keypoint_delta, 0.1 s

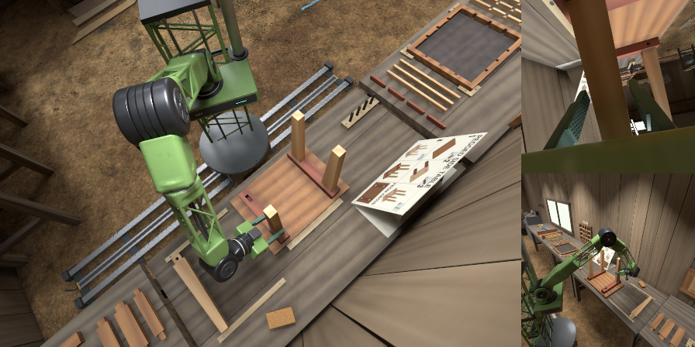R -71 947 192, 66 50 56, -64 -1 77, 65. Base. Camera 1157, -12 92 37, 99 13 0

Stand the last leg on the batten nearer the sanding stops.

R496497496 B500500500
